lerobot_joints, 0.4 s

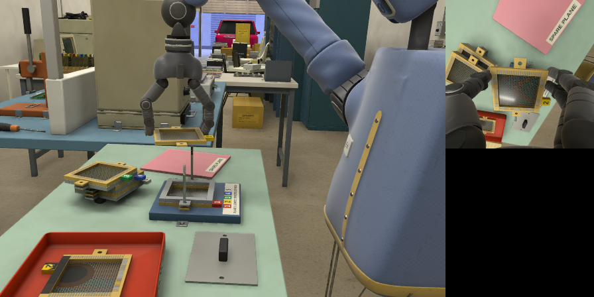R joints 142 30 -113 126 -69 38 -8, 557 -89 152, 1 -1 -100, -98 -20 -1, 107, tips 0 -66 177, 15 63 178, -15 63 178. Torso joints 463. Base. Camera 455 829 379, -1 -96 -29, -100 0 3
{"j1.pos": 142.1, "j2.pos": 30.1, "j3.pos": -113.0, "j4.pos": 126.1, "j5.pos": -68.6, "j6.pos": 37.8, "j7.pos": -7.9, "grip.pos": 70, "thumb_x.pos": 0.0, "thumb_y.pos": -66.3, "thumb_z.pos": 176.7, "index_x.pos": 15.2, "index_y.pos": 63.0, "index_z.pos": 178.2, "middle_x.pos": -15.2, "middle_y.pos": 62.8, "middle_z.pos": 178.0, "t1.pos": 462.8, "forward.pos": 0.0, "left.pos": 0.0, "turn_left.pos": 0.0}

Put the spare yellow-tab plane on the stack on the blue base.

{"j1.pos": 139.7, "j2.pos": 25.8, "j3.pos": -107.4, "j4.pos": 127.5, "j5.pos": -66.5, "j6.pos": 38.3, "j7.pos": 14.7, "grip.pos": 60, "thumb_x.pos": 0.0, "thumb_y.pos": -38.8, "thumb_z.pos": 175.7, "index_x.pos": 15.2, "index_y.pos": 41.9, "index_z.pos": 178.2, "middle_x.pos": -15.2, "middle_y.pos": 40.7, "middle_z.pos": 177.9, "t1.pos": 462.5, "forward.pos": 0.0, "left.pos": 0.1, "turn_left.pos": 0.0}
